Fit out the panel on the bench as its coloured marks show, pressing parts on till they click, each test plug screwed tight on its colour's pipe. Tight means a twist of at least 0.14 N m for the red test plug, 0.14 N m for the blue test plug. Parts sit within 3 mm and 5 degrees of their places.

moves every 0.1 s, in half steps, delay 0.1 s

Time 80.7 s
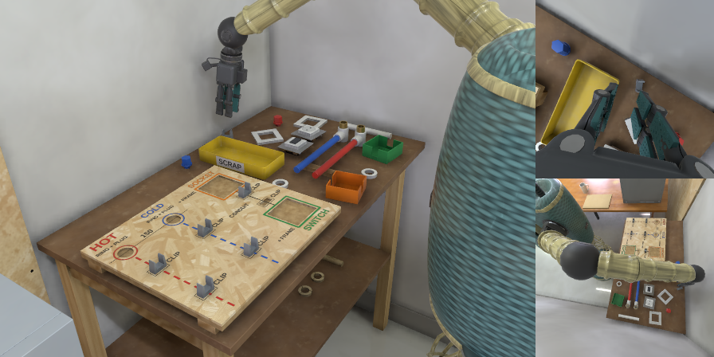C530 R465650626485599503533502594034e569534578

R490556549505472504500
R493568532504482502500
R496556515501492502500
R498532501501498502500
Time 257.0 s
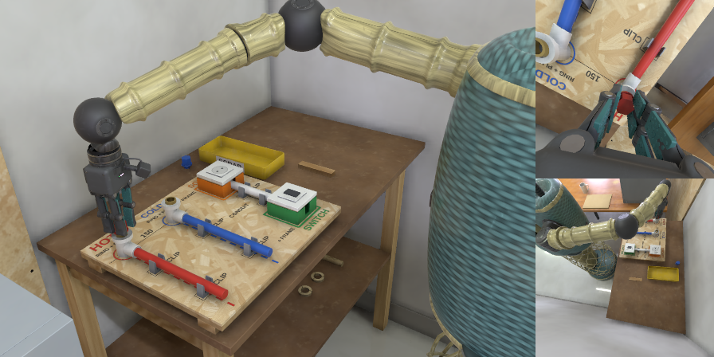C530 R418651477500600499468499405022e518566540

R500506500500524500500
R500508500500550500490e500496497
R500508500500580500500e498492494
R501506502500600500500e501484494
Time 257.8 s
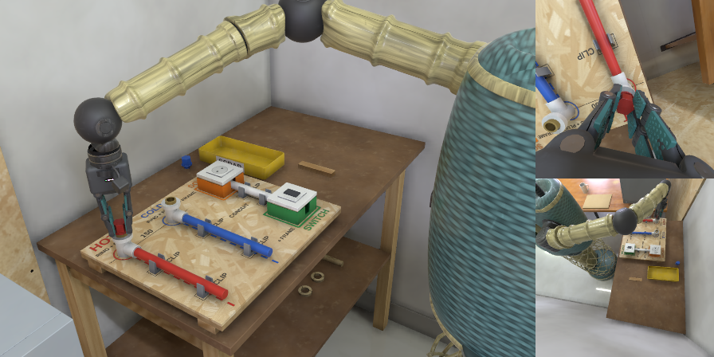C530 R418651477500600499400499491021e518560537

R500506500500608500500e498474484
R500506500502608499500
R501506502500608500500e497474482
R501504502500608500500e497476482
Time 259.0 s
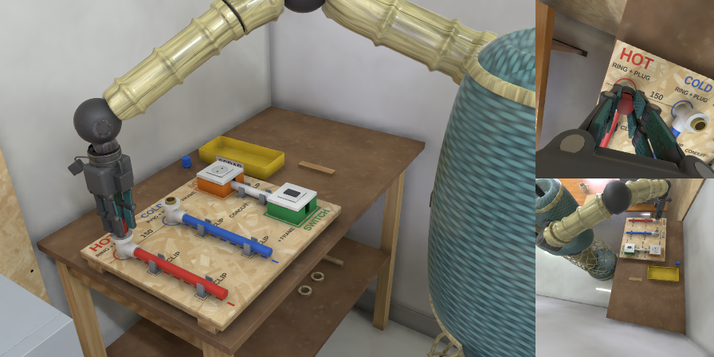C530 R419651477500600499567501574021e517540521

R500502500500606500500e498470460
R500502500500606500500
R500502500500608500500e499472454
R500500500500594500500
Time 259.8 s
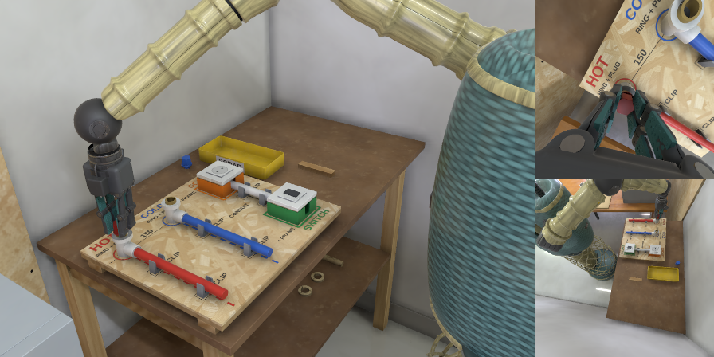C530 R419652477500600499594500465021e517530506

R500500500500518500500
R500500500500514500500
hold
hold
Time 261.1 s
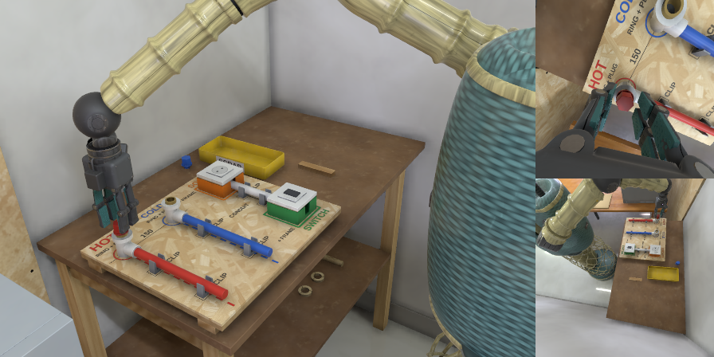C530 R419646479500600499591500458038e519526507

R509440572500476500506e533478557
R515462594500468500500e531492576
R516486606499464498500e530504581
R517496611499464498500e528512581
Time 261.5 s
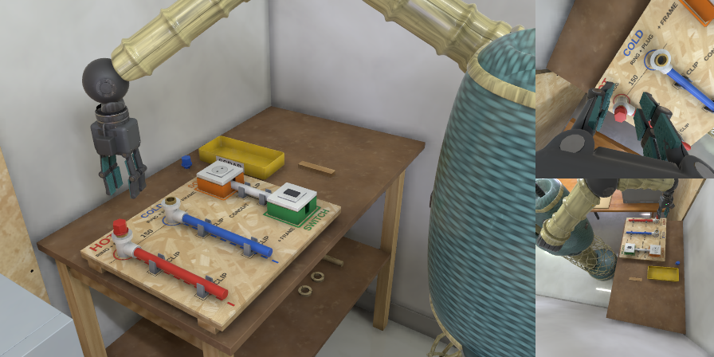C530 R421637495499600499597500476044e525523517

R518500609502464499500e528516578
R518500609502464499500e530516574
R518500609502464499500e531518571
R517500608500464500500e528522568
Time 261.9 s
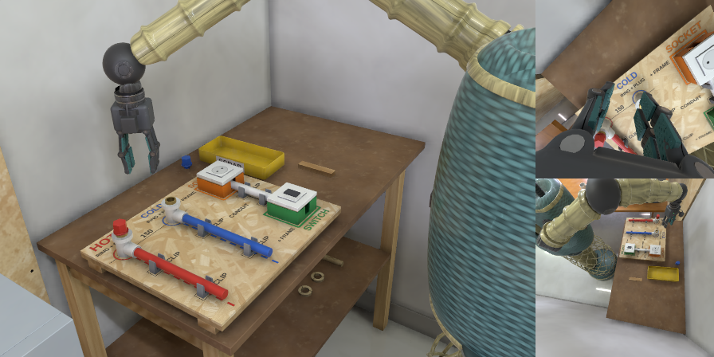C530 R425637519500600499600500503044e531526534

R514500607500464500500e531522564
R516498609502464499500e531524561
R517500608502464499500e532526559
R517500608500464500500e531528554
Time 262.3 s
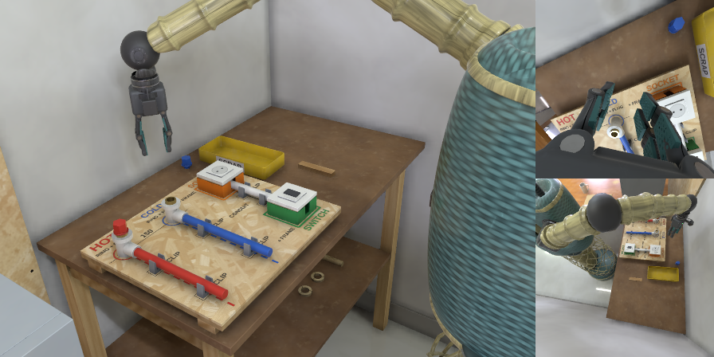C530 R429637546500600499594500534044e539532552

R517500608500464500500e530530552
R517500608502464499500e529530548
R517502608503464500500e524530544
R518510605500464500500e523536543
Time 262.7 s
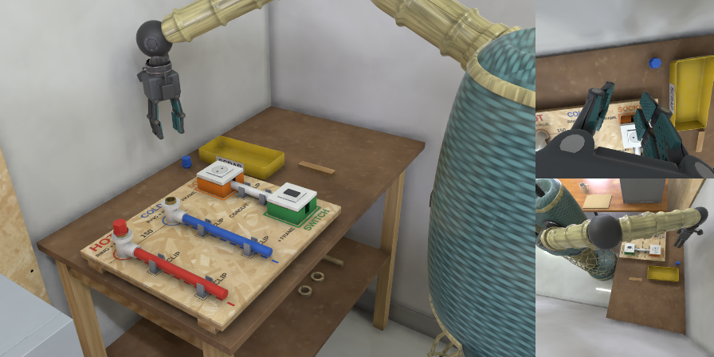C530 R432637566500600499583500555044e544537560

R515528597500466500500e515546538
R513556584502472499500e504554529
R510580559502480499500e496558522
R504594529501490502500e489556515
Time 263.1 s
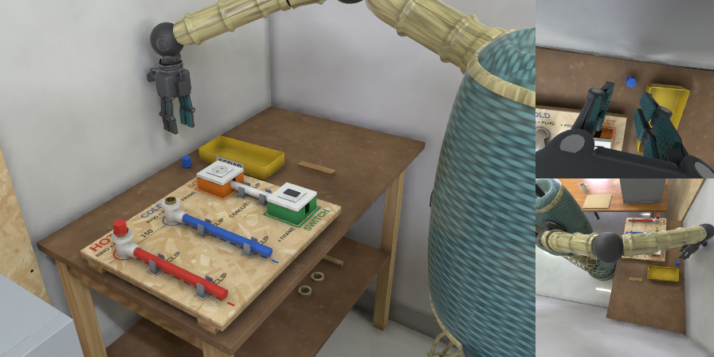C530 R435645587501600500569500573044e547547569

R501586509501496502500e486546508
R500562500e490532502
R499534498e494518502
R500514497
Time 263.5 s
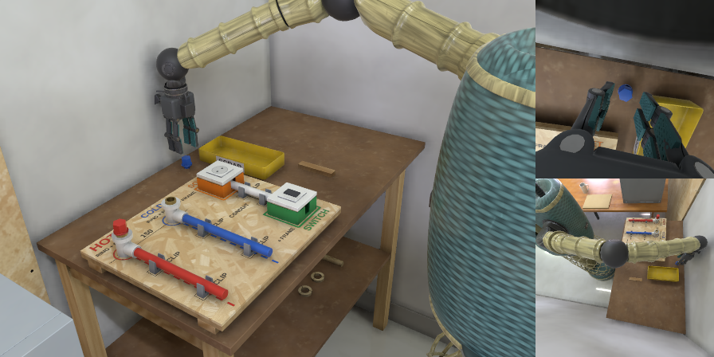C530 R435662589500600500566500575044e545559571

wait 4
R499498498
hold
hold
hold
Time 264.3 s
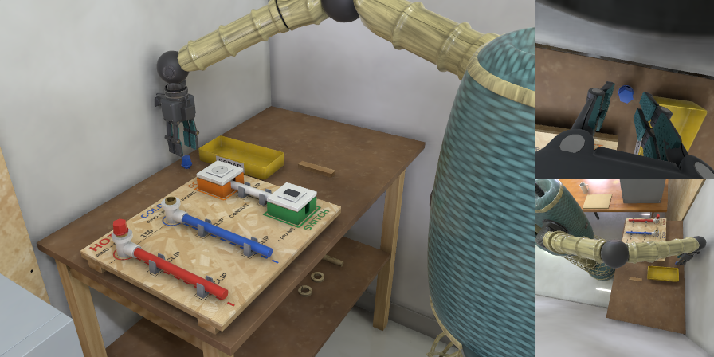C530 R435662589500600500566500575044e545559571

R500508500500504500500
R501520502500508500500
R501532502500510500500
R500538503500510500500
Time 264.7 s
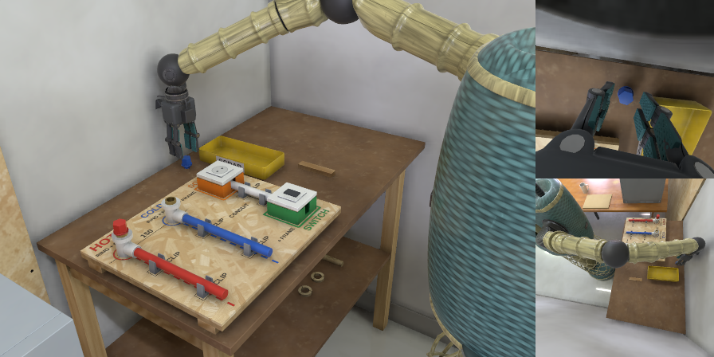C530 R435665589500600500569500572044e544559571

R500536500
R502528499
R500512500
R500502500
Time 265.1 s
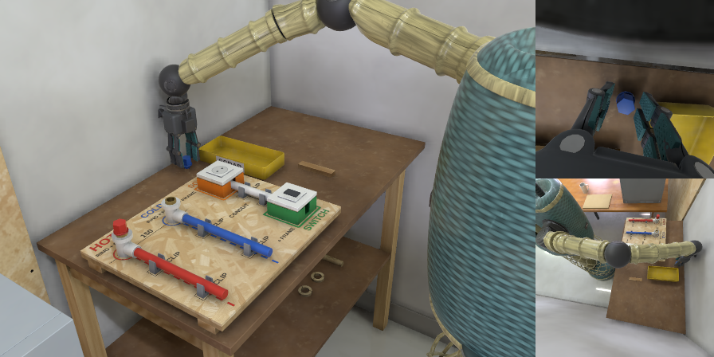C530 R435672589500600500572500570044e542564570

hold
R502500499500500500460
R500500500500500500460
R500500500500500500460
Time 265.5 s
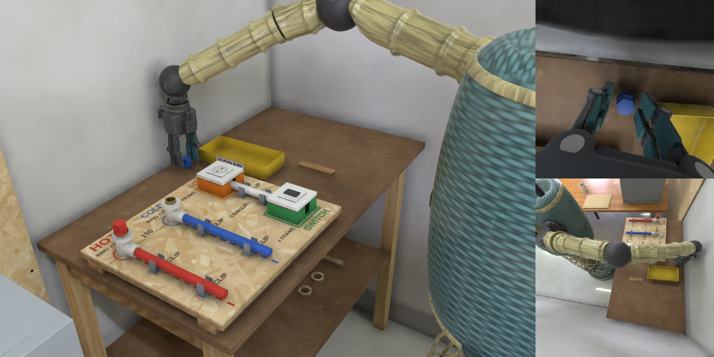C530 R435672589500600500572500570030e542564570

R500500500502500499469
hold
R500500497500500500500
hold
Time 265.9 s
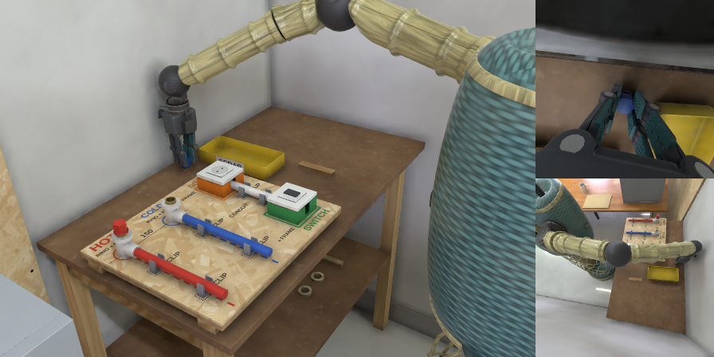C530 R435672589501600500572499570021e542564570

R500500500
hold
hold
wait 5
R500478500
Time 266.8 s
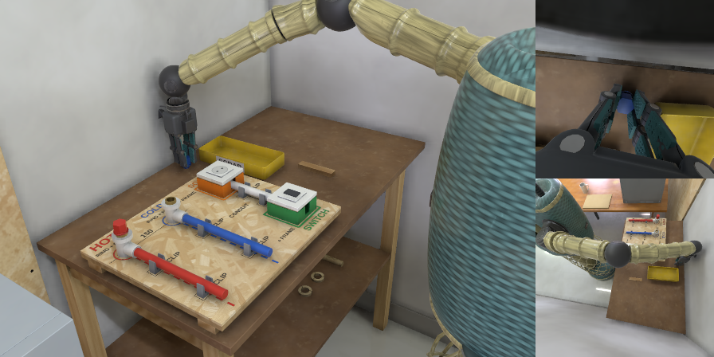C530 R435672589500600500572500570021e542564570

R500452500e512476504
R500420497e520460503
R503402493500498500500e519448499
R499396478500488500500e521440495
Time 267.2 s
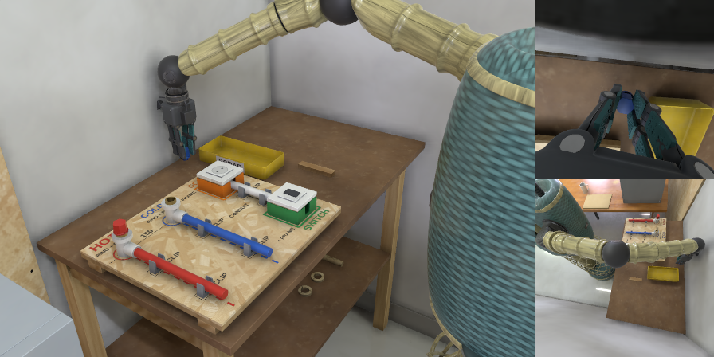C530 R435663589500600500572500570021e545559571

R502408462499476498500e517446493
R503442449499468498500e513460494
R503474439499464498500e509476496
R502494437500462500500
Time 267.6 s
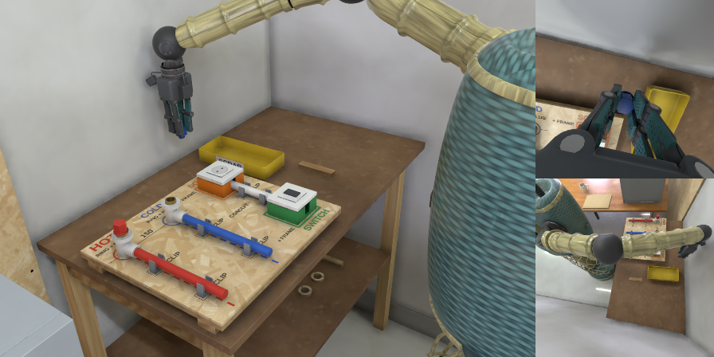C530 R436644582500600500560500580021e549547570

R502500437500462500500
R502500437499462498500
R502498437499462498500
R502500437497462500500e502496499
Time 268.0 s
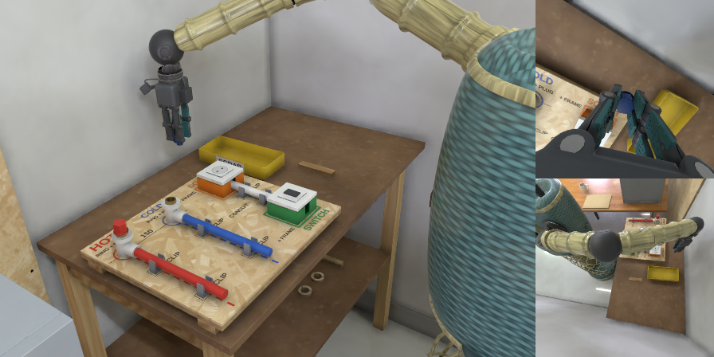C530 R437644567500600500531500595021e549543568

R504500436498460501500
R503500439500460500500
R502498437500462500500e497498495
R502500437499462498500
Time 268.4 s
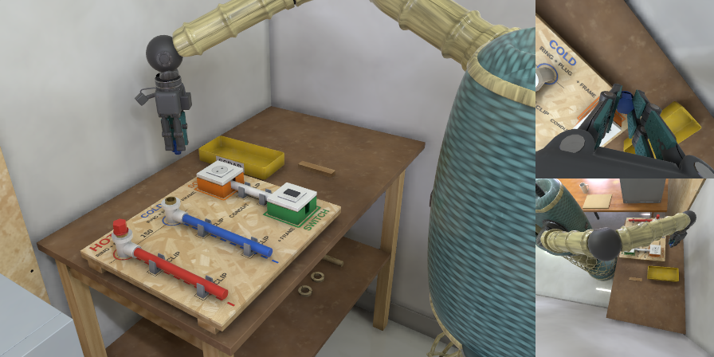C530 R437643553500600500502500600021e549542567

R503502439497462500500
R503500439498462501500
R504500436500462500500
R504498436500462500500e490502493
